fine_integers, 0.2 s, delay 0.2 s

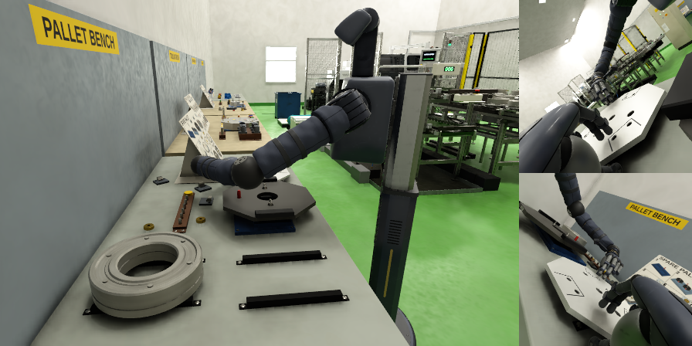R 415 -189 32, 17 55 -82, 25 78 57, 40, tips 15 19 124, 23 75 126, 6 75 125, -10 40 66, -22 40 60. L 491 42 32, -17 -55 -82, 25 78 -58, 40, tips 15 -20 125, 24 -74 125, 6 -75 126, -10 -40 66, -21 -39 60. Base. Camera -13 1141 463, 34 -88 -32, -93 -36 0
41513,-18859,3218,4466,28754,9083,4044,1487,1917,12443,2326,7468,12571,606,7455,12527,-951,4004,6588,-2160,3954,5952,49052,4185,3184,-4547,-28756,9105,3964,1519,-1969,12451,2405,-7407,12523,582,-7459,12554,-976,-3971,6579,-2130,-3932,5963,0,0,0

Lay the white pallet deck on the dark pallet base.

41948,-17544,2969,4465,28772,9093,4061,1499,1897,12444,2323,7471,12569,603,7456,12524,-951,4005,6599,-2135,3957,5890,48682,2915,2975,-4543,-28774,9091,4041,1535,-1964,12448,2403,-7412,12521,580,-7464,12551,-977,-3975,6594,-2108,-3933,5966,10,0,-4
